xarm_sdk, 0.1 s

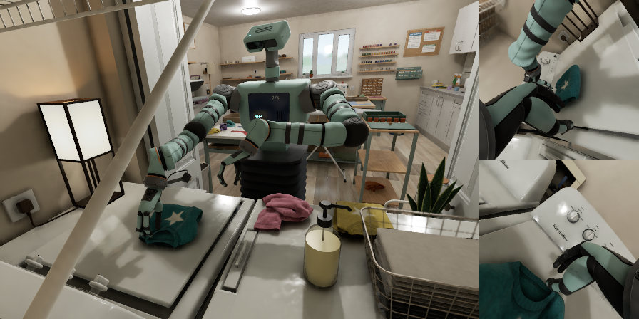R 714 -152 73, 7 1 -100, 99 9 7, 22, tips 13 22 104, 18 57 105, 3 56 105. L 480 -21 126, 21 -3 -98, -69 70 -17, 26, tips 13 -20 105, 18 -59 105, 3 -59 105. Base. Camera 1110 296 470, -86 -38 -35, -38 92 -6
right.set_servo_cartesian([713.8, -152.0, 73.3, 176.2, -0.2, 95.0])
right.set_gripper_position(229)
right.move_thumb(12.9, 22.3, 104.3)
right.move_index(18.0, 56.6, 105.0)
right.move_middle(3.5, 56.5, 105.1)
left.set_servo_cartesian([479.8, -20.8, 126.4, -170.2, 7.2, -134.4])
left.set_gripper_position(277)
left.move_thumb(12.9, -19.8, 104.7)
left.move_index(17.8, -58.6, 105.2)
left.move_middle(3.2, -58.8, 105.3)
base.move(0.0, 0.0, 0.0)

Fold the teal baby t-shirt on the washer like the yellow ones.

right.set_servo_cartesian([718.0, -151.3, 81.4, 173.1, 0.0, 95.0])
right.set_gripper_position(232)
right.move_thumb(12.8, 22.5, 103.8)
right.move_index(18.0, 57.2, 104.9)
right.move_middle(2.9, 56.4, 105.1)
left.set_servo_cartesian([479.9, -20.7, 126.4, -170.2, 7.3, -134.4])
left.move_thumb(12.8, -19.9, 104.7)
left.move_index(17.9, -58.6, 105.3)
left.move_middle(3.2, -59.2, 105.1)
base.move(0.1, 0.0, 0.0)
